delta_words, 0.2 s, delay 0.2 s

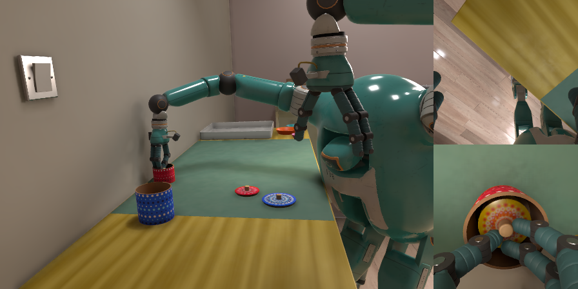R -228 335 1172, -4 100 -8, -37 -9 -92, 3, tips 0 -12 145, 12 15 148, -12 2 144. L 193 132 578, 0 100 0, -47 0 88, 126, tips 0 75 145, 12 -74 147, -12 -74 147. Base. Camera 1268, -1 22 98, 100 6 0

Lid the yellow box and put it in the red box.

R right 11 up 30 near 7 open 9t500496500i500502499m500510501 L right 0 B500500500
